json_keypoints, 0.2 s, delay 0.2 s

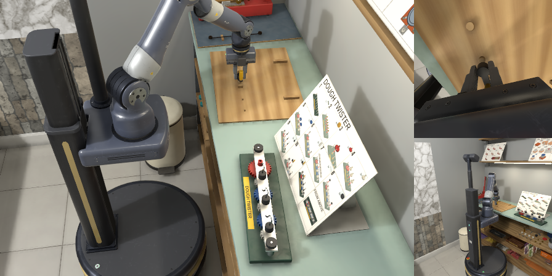R 480 254 48, 0 0 -100, 100 -6 0, 24. Base. Camera 192 -1176 1162, 7 70 -71, 99 -12 -2
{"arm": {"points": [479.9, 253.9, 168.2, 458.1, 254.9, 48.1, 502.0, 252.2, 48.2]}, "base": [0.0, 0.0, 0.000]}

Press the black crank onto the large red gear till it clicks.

{"arm": {"points": [476.9, 159.0, 195.7, 467.0, 159.1, 75.7, 486.9, 157.7, 75.7]}, "base": [0.0, 0.1, 0.000]}
